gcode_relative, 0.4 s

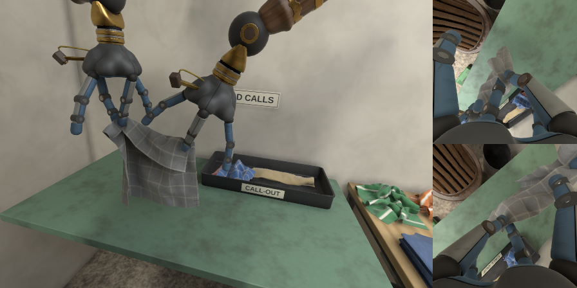R 433 -3 284, -4 44 -89, 99 14 2, 0, tips 0 -7 182, 115 0 177, 0 13 183, -116 0 177. L 432 191 326, -1 0 -100, 18 98 0, 0, tips 0 11 182, 115 0 177, 1 -8 183, -115 0 177. Base. Camera -42 -196 485, 90 22 -36, 26 -96 6

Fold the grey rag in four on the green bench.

T1 G91 G1 X-3.8 Y18.0 Z5.2 A-4.7 B-0.7 C0.1 S0.0
T2 G91 G1 X-3.3 Y20.2 Z-31.5 A0.2 B-0.4 C0.5 S0.0
